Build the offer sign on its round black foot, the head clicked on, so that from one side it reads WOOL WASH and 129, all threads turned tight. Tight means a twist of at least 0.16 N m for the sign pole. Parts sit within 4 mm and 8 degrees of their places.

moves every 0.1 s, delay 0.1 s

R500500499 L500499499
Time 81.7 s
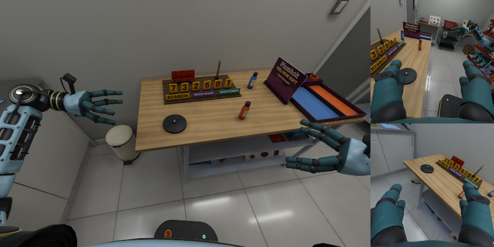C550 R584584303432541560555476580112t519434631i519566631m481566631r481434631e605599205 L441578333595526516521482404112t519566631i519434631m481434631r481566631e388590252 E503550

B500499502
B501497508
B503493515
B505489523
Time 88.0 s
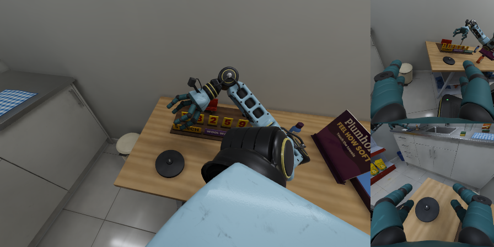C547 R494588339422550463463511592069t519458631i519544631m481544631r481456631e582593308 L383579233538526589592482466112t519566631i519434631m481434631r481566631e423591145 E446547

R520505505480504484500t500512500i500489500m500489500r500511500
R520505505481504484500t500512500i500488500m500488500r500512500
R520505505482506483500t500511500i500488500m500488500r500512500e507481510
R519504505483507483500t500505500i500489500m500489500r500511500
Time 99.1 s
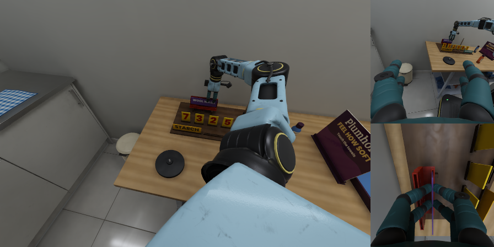C547 R537625414497600501483500401000t519494630i519507630m481507630r481494630e563553342 L383579233538526589592482466112t519566631i519434631m481434631r481566631e423591145 E446547

R500505498
R501505499499500501500
R501504500
hold
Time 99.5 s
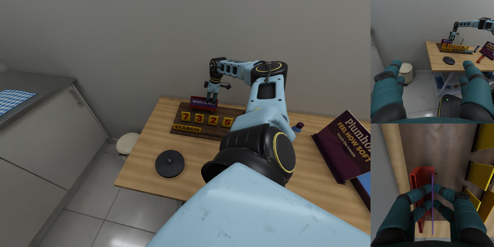C547 R537627413496600500483499401000t519494630i519507630m481507630r481494630e562553343 L383579233538526589592482466112t519566631i519434631m481434631r481566631e423591145 E446547

R501501500500500501500
hold
hold
hold
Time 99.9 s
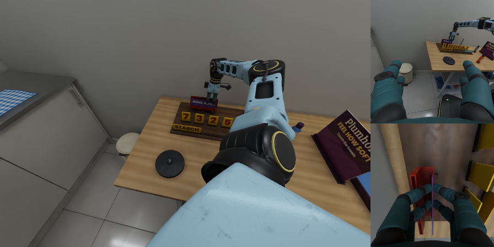C547 R537628414495600500483499401000t519494630i519507630m481507630r481494630e561552343 L383579233538526589592482466112t519566631i519434631m481434631r481566631e423591145 E446547

hold
hold
R501498498
R501498497
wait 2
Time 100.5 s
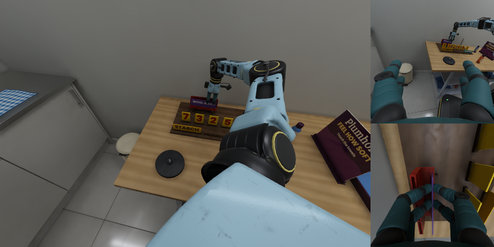C547 R537628413495600500483499401000t519494630i519507630m481507630r481494630e562553343 L383579233538526589592482466112t519566631i519434631m481434631r481566631e423591145 E446547

hold
hold
R501499498
R503499497501500500500
R502501497502500499500
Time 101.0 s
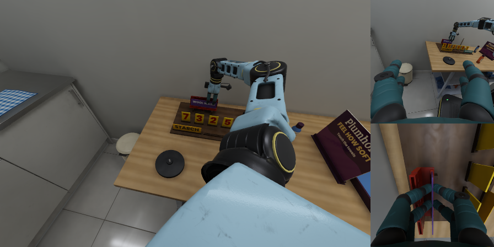C547 R538628413495600500483499401000t519494630i519507630m481507630r481494630e563553342 L383579233538526589592482466112t519566631i519434631m481434631r481566631e423591145 E446547

R501503496503500498500
R499505497503500497500
R498506497503500496500
R498505498
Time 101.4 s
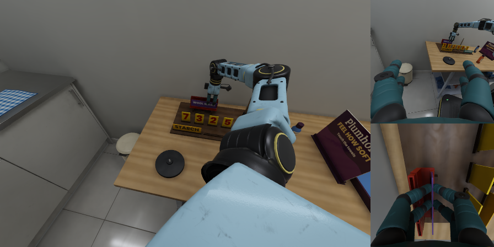C547 R537629413498600503483503401000t519494630i519507630m481507630r481494630e565554341 L383579233538526589592482466112t519566631i519434631m481434631r481566631e423591145 E446547

hold
hold
hold
R500499498t500512494i500480489m500480489r500519490
R500498497t500504498i500493497m500493497r500507497
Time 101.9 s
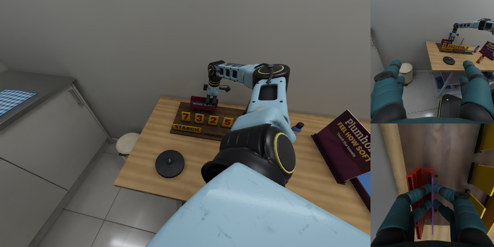C547 R537630413500600504483504401000t519494630i519507630m481507630r481494630e564554342 L383579233538526589592482466112t519566631i519434631m481434631r481566631e423591145 E446547

R500497497t500499500i500501500m500501500r500499500
R500495497t500497500i500503500m500503500r500497500
R500492497t500495500i500505500m500505500r500495500
R500487497t500484500i500515500m500516500r500485500
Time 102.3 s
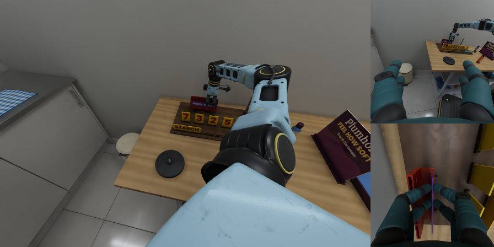C547 R537629412500600504483504401004t519490631i519510631m481510631r481490631e565555341 L383579233538526589592482466112t519566631i519434631m481434631r481566631e423591145 E446547

R500477498i500513500m500513500r500485500
R503469497t500490500r500490500
R513465492500500502500t500497500
R527466484501500505500
